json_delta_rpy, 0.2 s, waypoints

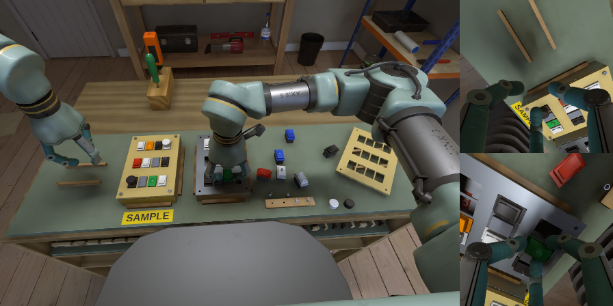R 416 -19 85, 6 0 -100, -100 2 -6, 30, tips 0 -23 146, 20 11 146, -20 11 146. L 446 325 148, 0 0 -100, 100 -1 0, 37, tips 0 27 146, 23 -14 147, -23 -14 147. Base. Head -4 52. Camera 101 -3 577, 61 -4 -79, -7 -100 0

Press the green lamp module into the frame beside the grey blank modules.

{"right": {"position": {"x": 0.0, "y": 0.0, "z": 13.5}, "grip": 0.23, "thumb": {"thumb_x": 0.0, "thumb_y": -2.1, "thumb_z": 1.0}, "index": {"index_x": 1.0, "index_y": 1.0, "index_z": 1.0}, "middle": {"middle_x": -0.4, "middle_y": 0.5, "middle_z": 0.0}}, "left": {"position": {"x": -0.1, "y": 0.0, "z": 0.0}, "thumb": {"thumb_x": 0.0, "thumb_y": -0.2, "thumb_z": 0.2}, "index": {"index_x": -0.7, "index_y": 0.5, "index_z": -0.1}, "middle": {"middle_x": 0.1, "middle_y": 0.3, "middle_z": -0.1}}, "base": {"forward": -0.1, "left": 0.1, "turn_left": 0.0}}
